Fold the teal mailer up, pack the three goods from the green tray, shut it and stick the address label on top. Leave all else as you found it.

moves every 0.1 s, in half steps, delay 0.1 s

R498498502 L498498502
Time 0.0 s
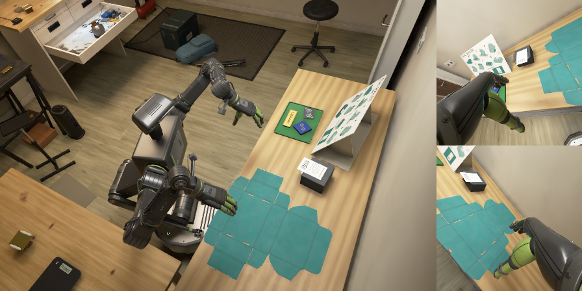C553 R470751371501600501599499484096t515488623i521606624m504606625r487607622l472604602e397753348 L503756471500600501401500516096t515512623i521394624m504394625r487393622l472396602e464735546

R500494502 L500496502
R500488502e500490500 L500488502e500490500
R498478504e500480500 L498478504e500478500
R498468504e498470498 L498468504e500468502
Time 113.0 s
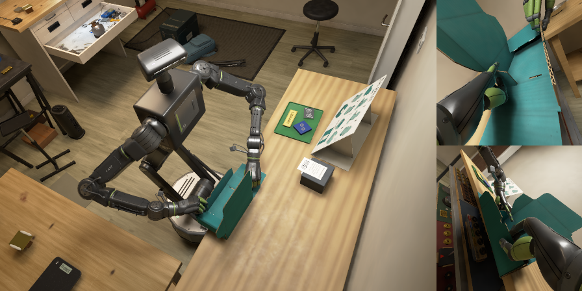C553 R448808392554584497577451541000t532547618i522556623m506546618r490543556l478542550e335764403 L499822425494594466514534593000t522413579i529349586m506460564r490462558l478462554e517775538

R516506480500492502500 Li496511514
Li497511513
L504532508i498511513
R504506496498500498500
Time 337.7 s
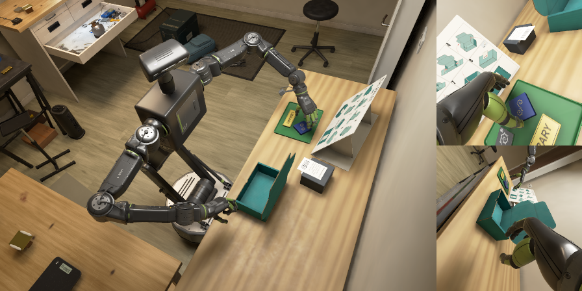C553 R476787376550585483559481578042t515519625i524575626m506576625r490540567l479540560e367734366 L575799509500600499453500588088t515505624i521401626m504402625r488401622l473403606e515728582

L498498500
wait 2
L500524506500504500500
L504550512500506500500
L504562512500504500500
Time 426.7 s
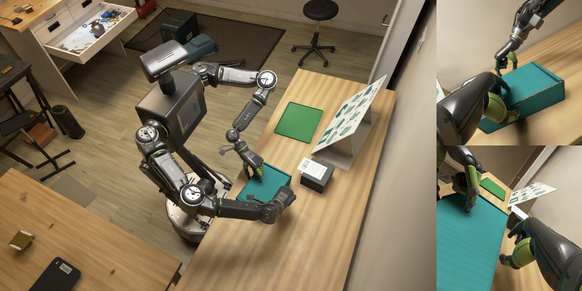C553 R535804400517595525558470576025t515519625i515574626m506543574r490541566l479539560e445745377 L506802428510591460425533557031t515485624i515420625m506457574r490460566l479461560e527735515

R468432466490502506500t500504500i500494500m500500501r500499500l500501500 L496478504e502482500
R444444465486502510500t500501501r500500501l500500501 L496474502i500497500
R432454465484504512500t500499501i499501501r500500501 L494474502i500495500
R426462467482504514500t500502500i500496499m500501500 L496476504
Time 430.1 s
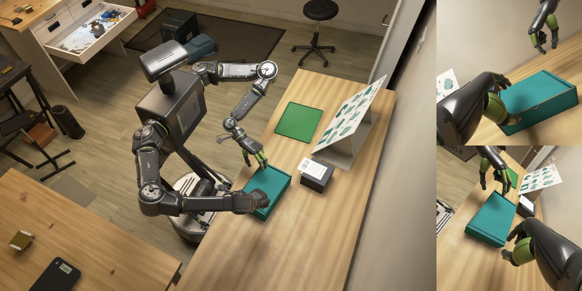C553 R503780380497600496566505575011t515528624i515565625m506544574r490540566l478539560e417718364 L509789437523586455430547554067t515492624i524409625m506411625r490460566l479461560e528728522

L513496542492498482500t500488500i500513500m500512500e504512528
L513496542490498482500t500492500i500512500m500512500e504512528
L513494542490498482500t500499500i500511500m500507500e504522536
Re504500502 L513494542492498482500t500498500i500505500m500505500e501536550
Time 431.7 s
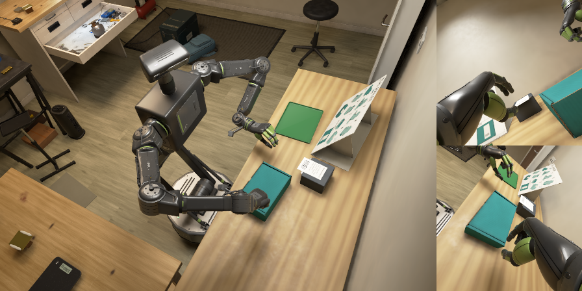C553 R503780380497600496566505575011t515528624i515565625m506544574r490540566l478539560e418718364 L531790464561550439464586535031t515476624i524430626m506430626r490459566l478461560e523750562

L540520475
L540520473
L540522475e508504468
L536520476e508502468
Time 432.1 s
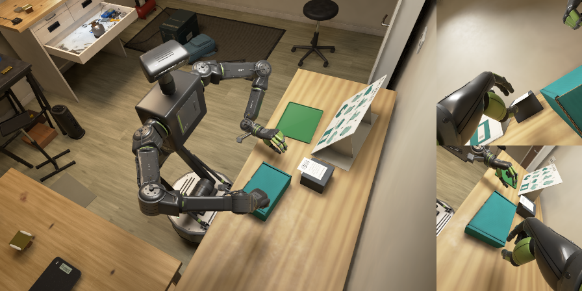C553 R503780380497600496566505575011t515528624i515565625m506544574r490540566l478539560e418718364 L542796458562550439465587535031t515476624i524430626m506430626r490459566l478461560e524752556

L522510486
L504502496
hold
hold
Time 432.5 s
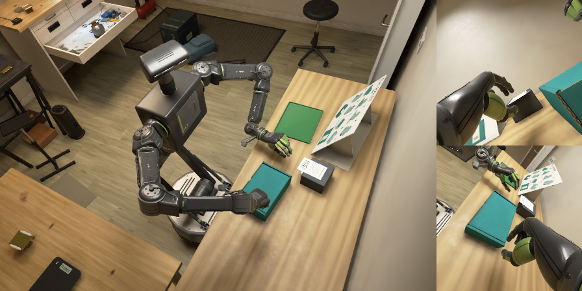C553 R503780380497600496566505575011t515528624i515565625m506544574r490540566l478539560e417718364 L545798455562550439465587535031t515476624i524430626m506430626r490459566l478461560e525753554

hold
L500498502
hold
L500498500
hold
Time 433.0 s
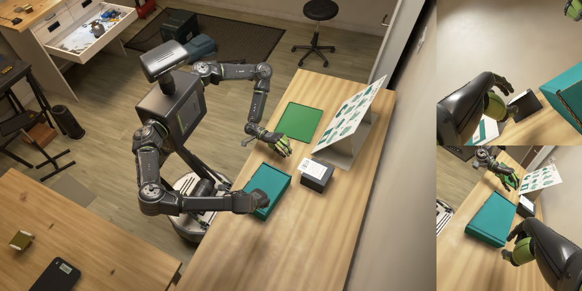C553 R503780380497600496566505575011t515528624i515565625m506544574r490540566l478539560e418718364 L545798455562550439465587535031t515476624i524430626m506430626r490459566l478461560e525753554

hold
hold
L516502490500502500500
L532506480
L538508477500502500500
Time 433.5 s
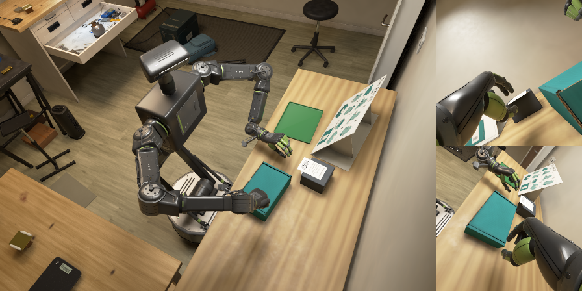C553 R503780380497600496566505575011t515528624i515565625m506544574r490540566l478539560e418718364 L548798454562550439465587535031t515476624i524430626m506430626r490459566l478461560e525753552

L536508476500502500500e506498474
L536504474500502500500e506496472
L536502474500502500500e504498474
L536500476e504500474
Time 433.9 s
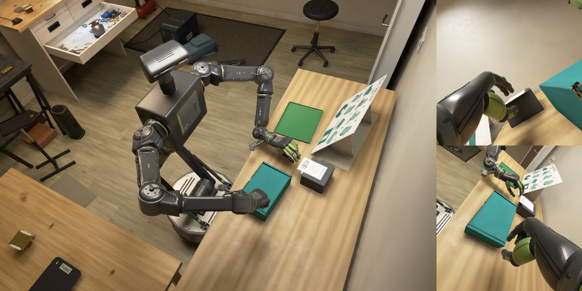C553 R503780380497600496566505575011t515528624i515565625m506544574r490540566l478539560e418718364 L556800447560550438465587536031t515476624i524430626m506430626r490459566l478461560e526753547

L534498478e504500474
L520498486
hold
hold
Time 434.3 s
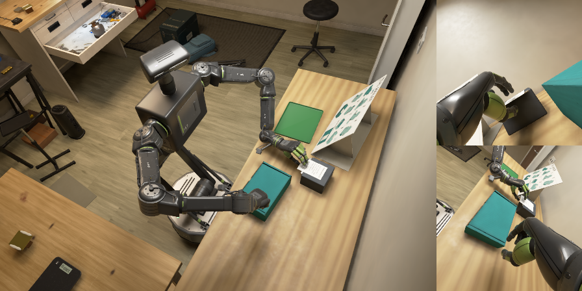C553 R503780380497600496566505575011t515528624i515565625m506544574r490540566l478539560e417718364 L562801443560550438465587536031t515476624i524430626m506430626r490459566l478461560e527753543

hold
hold
hold
Lt500495500i500506500m500506500
hold
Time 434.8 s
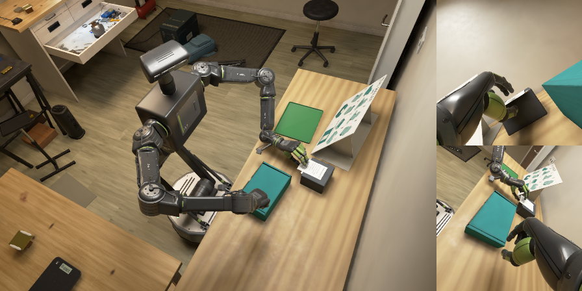C553 R503780380497600496566505575011t515528624i515565625m506544574r490540566l478539560e417718364 L562801443560550438465587536029t515475624i524432626m506431626r490459566l478461560e527753543

Li500506500m500506500
Lt500496500i500506500m500506500
Lt500496500i500506500m500506500
Li500506499m500506499
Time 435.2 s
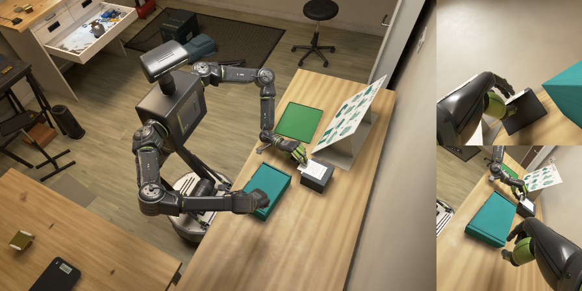C553 R503780380497600496566505575011t515528624i515565625m506544574r490540566l478539560e417718364 L562801443560550438465587536017t515470624i524439626m506438626r490459566l478461560e527753543

Lt500496500i500506499m500506499
Lt500496500i500505500m500506500
Lt500496500i500504500
Lt500496500i500504500m500505500
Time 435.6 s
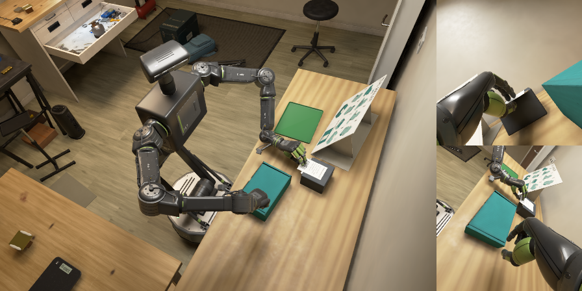C553 R503780380497600496566505575011t515528624i515565625m506544574r490540566l478539560e417718364 L562801443560550438465587536005t515466624i524446625m506446625r490459566l478461560e527753543

Lt500496500i500504500m500501500
Lt500495500i500503500
Lt500498500i499501500m500502499
Lt500493498i499503499m499505498r500500499l500500499
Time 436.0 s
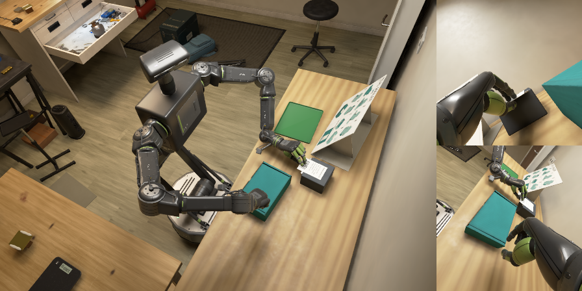C553 R503780380497600496566505575011t515528624i515565625m506544574r490540566l478539560e417718364 L562801444560550438465587536002t515464625i524448626m507447626r490459566l478461560e527753544

Lt501489496i498506498m499507497r500500497l501500497
Lt501486495i498507497m499508496
Lr500500497l501499497
Lt501489496i498507497r500500497l501500497
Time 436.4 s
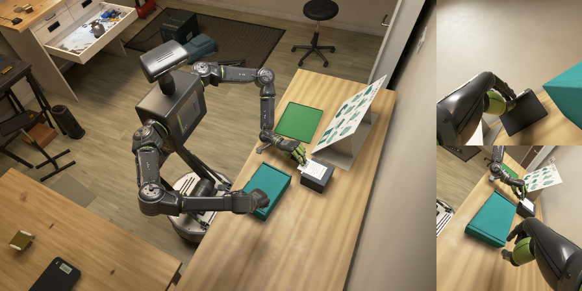C553 R503780380497600496566505575011t515528624i515565625m506544574r490540566l478539560e418718364 L562800443561549438466587536000t515461624i524448626m506448626r490460563l479461557e527753544

Lr500500497
Lr500500497l500500498
Lr500500497l500500498
Ll500500498
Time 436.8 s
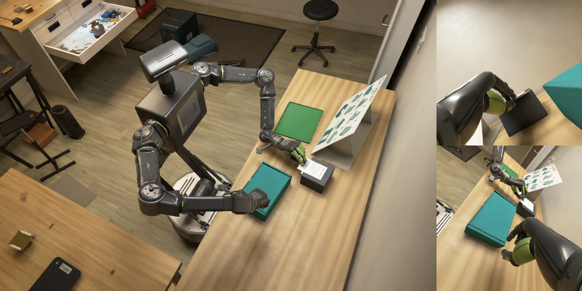C553 R503780380497600496566505575011t515528624i515565625m506544574r490540566l478539560e418718364 L562800443561549438466587536000t515461624i523448626m506448626r490460560l479460554e527753543

Lr500499497l500499498
L498492502
L498472502
L494456504r499499499l500499499
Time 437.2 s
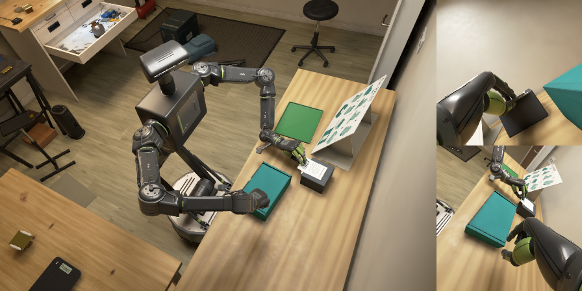C553 R503780380497600496566505575011t515528624i515565625m506544574r490540566l478539560e418718364 L562799443560550438465587536000t515461624i523449626m506449625r491459557l479459552e527752544

L490450508
L486450512e504468516
L486450512r500499499
L486454510
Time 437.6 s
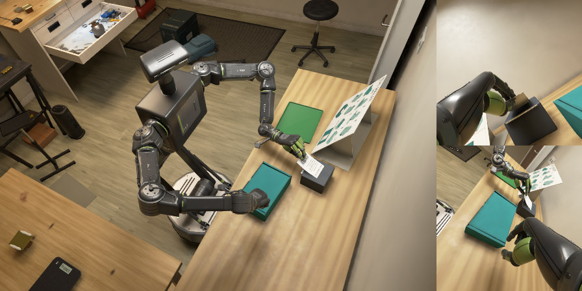C553 R503779380497600496566505575011t515528624i515565625m506544574r490540566l478539560e417718364 L560787445560550438465587536000t515461624i523449625m506450625r490458556l478459551e528745549

L486456512
L476448518
L460438529e495464538
L441444543e491466546
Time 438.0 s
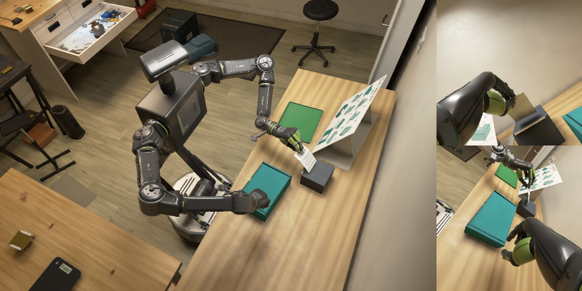C553 R503780380497600496566505575011t515528624i515565625m506544574r490540566l478539560e417718364 L555776449560550438465587536000t515461624i523449625m506450625r490458556l478459551e527739556

L431460551e485486550
L443478541e487496538
L474492520
hold
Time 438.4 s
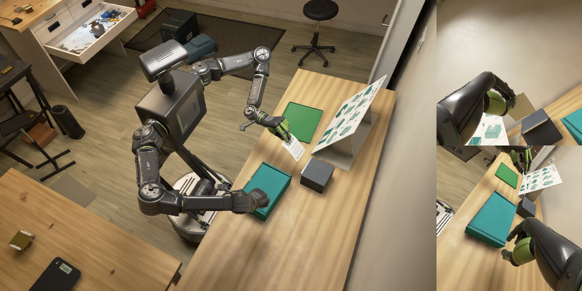C553 R503779381497600496566505575011t515528624i515565625m506544574r490540566l478539560e418718364 L543770457560550438465587536000t515461624i523449625m506450625r490458556l478459551e525737563

hold
hold
hold
hold
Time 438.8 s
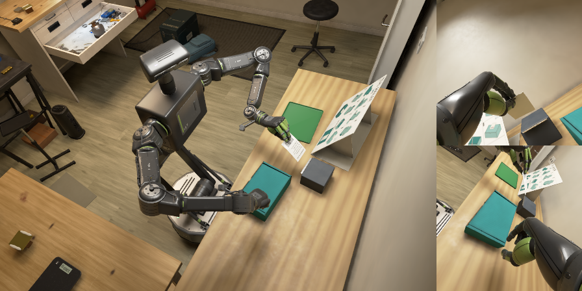C553 R503780380497600496566505575011t515528624i515565625m506544574r490540566l478539560e418718364 L544771457560550438465587536000t515461624i523449625m506450625r490458556l478459551e525737563

L496498502
L496498502t500490497i499507497m500505498r500499500
hold
hold
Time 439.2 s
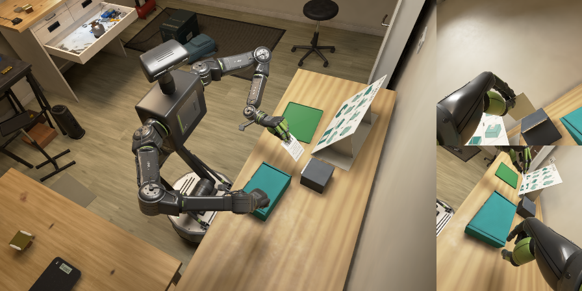C553 R503780380497600496566505575011t515528624i515565625m506544574r490540566l478539560e418718364 L543771457560550438465587536000t515461624i524450625m506449625r490457556l478459551e525737563

hold
R506500508 L472502468
R516502512 L445506433500498500500e527520408
R520502512 L437508421500496500500e524526382
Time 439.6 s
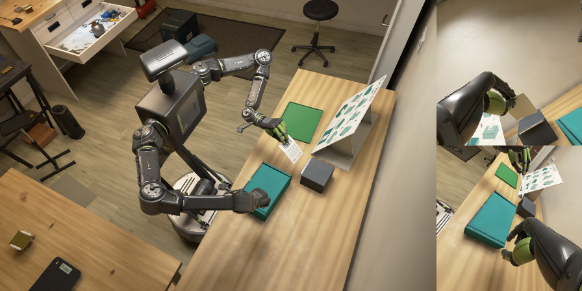C553 R505780382497600496566505575011t515528624i515565625m506544574r490540566l478539560e420718364 L538771450561550438465587535000t515461624i524450625m507449626r490457556l478459551e527740554

R520502512 L437508419500496500500e514532384
R518502514 L437506421500496500500e504534388
R518502518 L437506425500496500500e493534390
R518502518 L437506425500496500500e485530392
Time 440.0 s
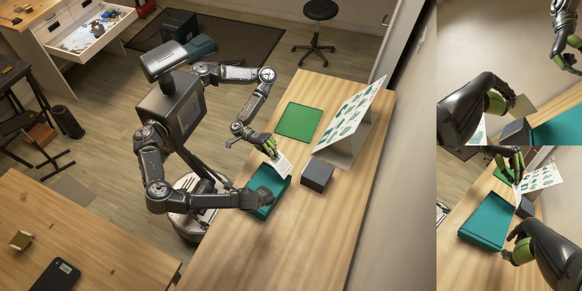C553 R509781384497600496566505575011t515528624i515565625m506544574r490540566l478539560e424718366 L524773432563550440464587534000t515461624i524450625m507449626r490457556l478459551e528747529

R518502516 L437508425500496500500e475532394
R520500514 L439506425e465544408
R518502514 L443510431500498500500e461554425
R510500510 L465524460500498500500e469546456
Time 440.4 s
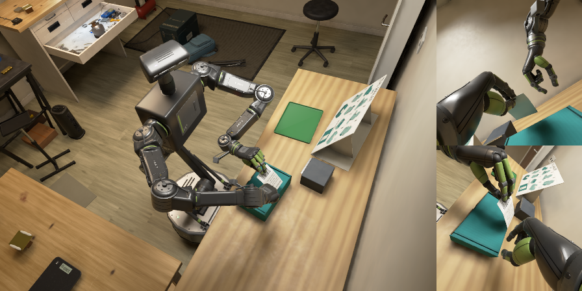C553 R513782387497600496566505575011t515528624i515565625m506544574r490540566l478539560e428718367 L512775417564550441464587534000t515461624i524450625m507449626r490457556l478459551e523753512

L484540492e480546492
L488542512496500498500e484552514
L482542520494500496500e480558520
L478540522494500494500e476560522
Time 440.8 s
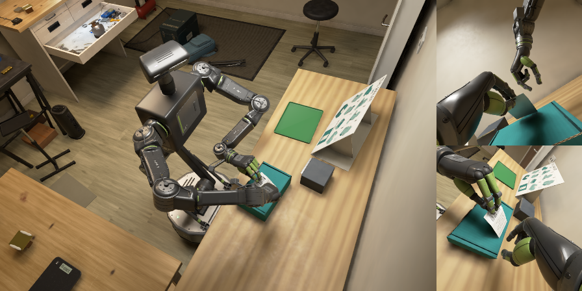C553 R514782388497600496566505575011t515528624i515565625m506544574r490540566l478539560e429718368 L507785415565547441465588532000t515461624i524450625m507449626r490457556l478459551e516768508

L478542520494500492500e474558522
L482544516494500492500e472554520
L486544514494500494500
R500498504 L490526510496500496500
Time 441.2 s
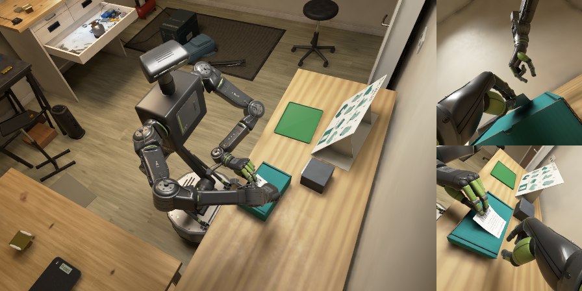C553 R514782387497600496566505575011t515528624i515565625m506544574r490540566l478539560e429718368 L503794418568541439469591528000t515461624i524451625m507449626r490457556l478459551e510779513

L496506504
hold
hold
hold
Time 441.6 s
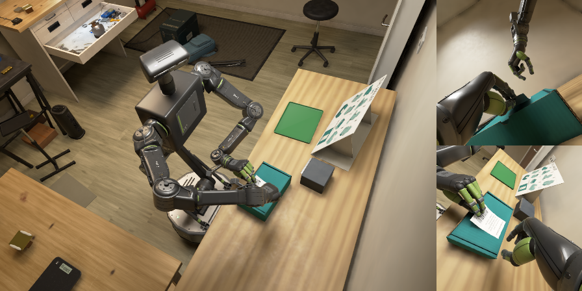C553 R514782387497600496566505575011t515528624i515565625m506544574r490540566l478539560e429718368 L503796419568541439470591527000t515461624i524451625m507449626r490457556l478459551e510780513

hold
hold
L502498502
hold
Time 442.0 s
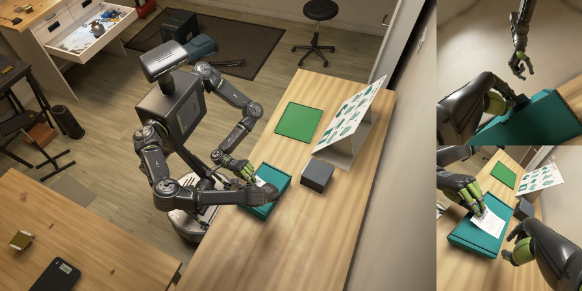C553 R514782387497600496566505575011t515528624i515565625m506544574r490540566l478539560e429718368 L503795418568541439470591527000t515461624i524451625m507449626r490457556l478459551e510780513

Lt501490497i498505498m499506497
L500498504
hold
R506502516
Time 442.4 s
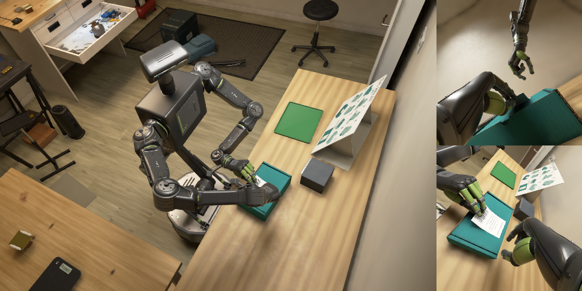C553 R514782387497600496566505575011t515528624i515565625m506544574r490540566l478539560e429718368 L503796419568541439470591527000t515461624i524450625m506449625r490457556l478459551e510780513

R515512542
R523520560
R527522564
R523530556
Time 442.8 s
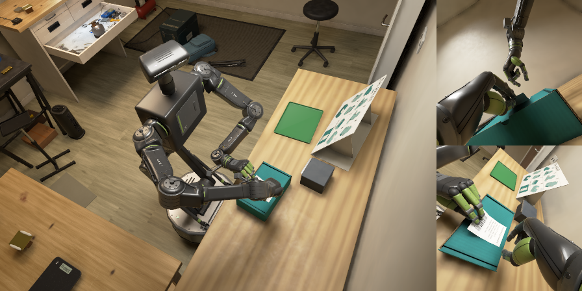C553 R519786398496600496565505575011t515528624i515565625m506544574r490540566l478539560e436719371 L503796419568541439470591527000t515461624i524450625m506449625r490457556l478459551e510780513

R513546542
R506546524
R500532510 L498498500
R498522504 L500498500
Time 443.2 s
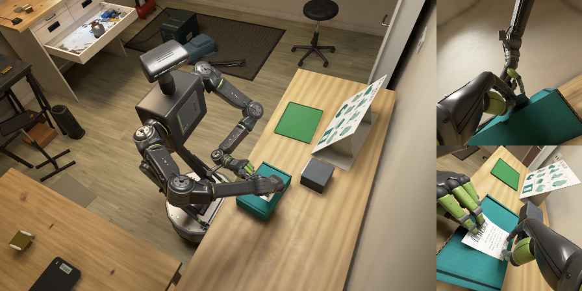C553 R522796404496600496566505575011t515528624i515565625m506544574r490540566l478539560e440723373 L503796419568541439470591527000t515461624i524450625m506449625r490457556l478459551e510780513

R498518502
R500514502 L502498502
hold
hold
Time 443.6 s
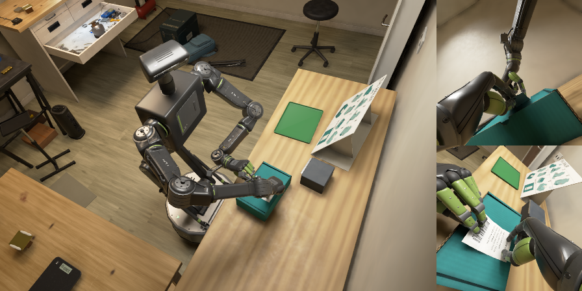C553 R522798404497600497566504575010t515528624i516563625m506544574r490540566l478539560e440724373 L503796418568541439470591527000t515461624i524450625m506450625r490457556l478459551e510780513

R498506500498500502500i499503501
Ri499504501
hold
Ri499505501
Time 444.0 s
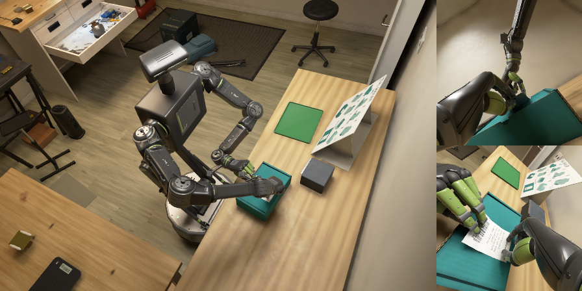C553 R522798404497600496566505575010t515528624i515563625m506544574r490540566l478539560e440724373 L503796418568541439470591527000t515461624i524450625m506450625r490457556l478459551e510780513

hold
Ri499506501 L500500502
hold
hold
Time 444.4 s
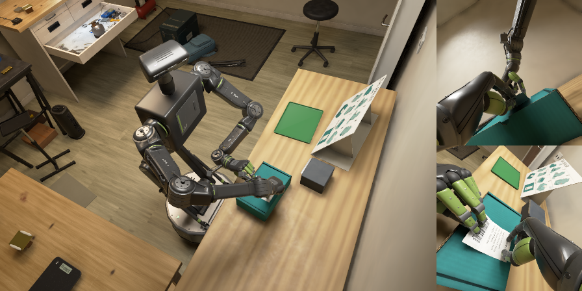C553 R522798404497600496566505575011t515528624i515564625m506544574r490540566l478539560e440724373 L503796418568541439470591527000t515461624i524450625m506450625r490457556l478459551e510780513

Ri498507501
Ri498507502
hold
R498510500i498508502
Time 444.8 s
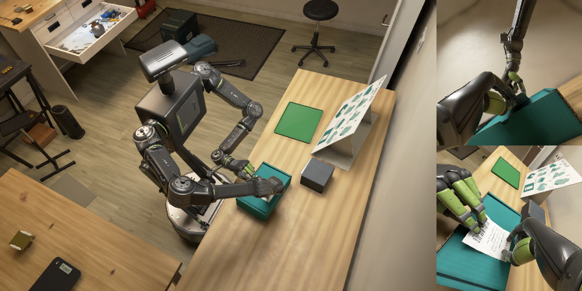C553 R522798404497600496566505575011t515528624i515564625m506544574r490540566l478539560e440724373 L503796418568541439470591527000t515461624i524450625m506450625r490457556l478459551e510780513

R498512502
R494512504
R488512508i498509501 L502498500
R484512512i498510501
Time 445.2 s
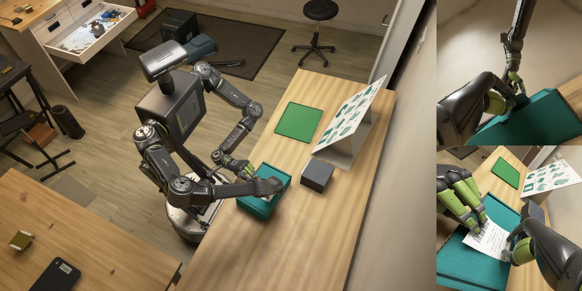C553 R521798404498600496566504575011t515528624i515564625m506544574r490540566l478539560e440724372 L503796418568541439470591527000t515461624i524450625m506450625r490457556l478459551e510780513

R480512514
R480512514 L500498502
R480512514i499507501
R480512514i499505501
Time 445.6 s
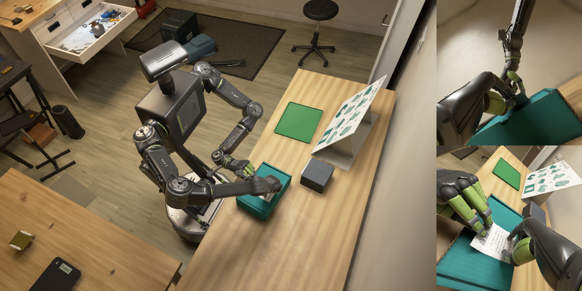C553 R519798406498600496566504575013t515528624i514569625m506544574r490540566l478539560e438723371 L504796418568541439470591527000t515461624i524449625m506450625r490457556l478459551e510780513

R482512512
Ri500502501
R490514506
Ri500500501
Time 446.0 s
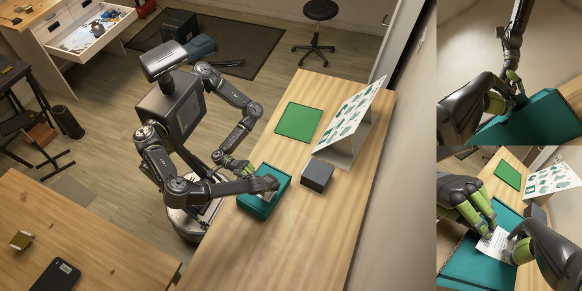C553 R517798407498600496566504575014t515528624i514570626m506544574r490540566l478539560e437722371 L504796418568541439470591527000t515461624i524449625m506450625r490457556l478459551e510780513

hold
Ri500499500 Lt500492497i499505498m500503498
L502496502t500497499i500502499m500501499
Ri501498500 Lt500501500i500499500m500499500
L500494502t500503500i500497500m500497500
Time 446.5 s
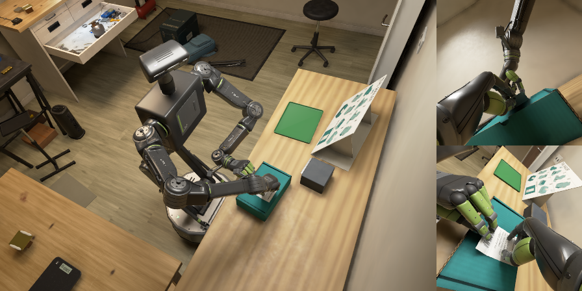C553 R517798408498600497566504575013t515528624i514569626m507543574r490540566l478539560e437722371 L504796418568541439470591527000t515461624i524449625m506449625r490457556l478459551e510780513

Ri501497500 Lt500506500i500495500m500495500
L500494502t500509500i500490500m500490500r500502503l500501501
Ri501496499 L498494502t499509500i500492500r500501503l500502505
L488494510t499508500r500502507l500501504e494512508
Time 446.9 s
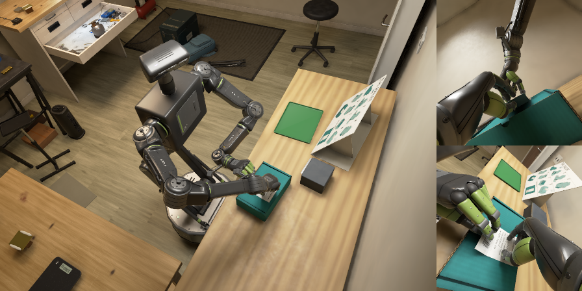C553 R518798408499600497566503575013t515528624i514568626m507543574r490540566l478539560e437722371 L504795418568541439470591527014t516469624i524440625m506440625r490458558l478460553e510779513

Ri501496499 L476496520r500500504l500501503e488524518
Ri501497499 L472498524t499501500r500500504l501500502e486524518
L472496522t500495500r500500502e484524518
Ri501498500 L474496522r500500502l500500502e482526520
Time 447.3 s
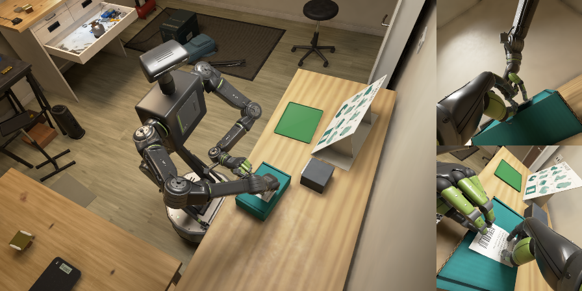C553 R517798408498600497566504575012t515528624i515566625m507543574r490540566l478539560e437722371 L499794422568541439470591527020t515474624i524439625m506439625r490459563l478461556e508783516

L476494526r500500502l500500502e488520520
Ri500498501 L489472548t500498500e510500534
L507452572r500501501l500500501e529482556
L531448582r500501501l500500501e541466573
